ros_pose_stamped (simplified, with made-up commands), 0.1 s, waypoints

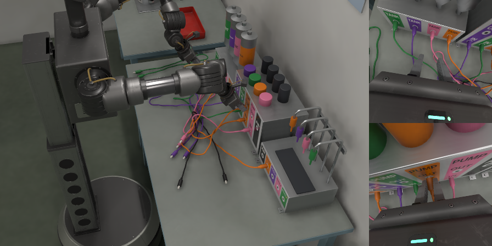R 669 -74 129, 60 1 -80, 1 -100 0, 15. L 550 233 162, 58 0 -82, 0 -100 0, 34. Base. Camera 109 -1380 1420, 16 69 -70, 97 -23 -1
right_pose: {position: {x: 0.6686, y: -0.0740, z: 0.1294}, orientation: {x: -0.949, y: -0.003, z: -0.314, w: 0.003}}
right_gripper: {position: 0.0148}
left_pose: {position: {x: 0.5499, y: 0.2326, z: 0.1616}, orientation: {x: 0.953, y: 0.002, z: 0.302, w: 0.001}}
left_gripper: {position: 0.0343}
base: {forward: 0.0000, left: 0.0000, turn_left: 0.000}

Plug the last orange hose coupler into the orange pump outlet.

right_pose: {position: {x: 0.6864, y: -0.0766, z: 0.1296}, orientation: {x: -0.951, y: 0.001, z: -0.310, w: 0.002}}
right_gripper: {position: 0.0000}
left_pose: {position: {x: 0.5547, y: 0.2333, z: 0.1587}, orientation: {x: 0.954, y: 0.002, z: 0.299, w: 0.001}}
base: {forward: 0.0006, left: 0.0000, turn_left: 0.000}
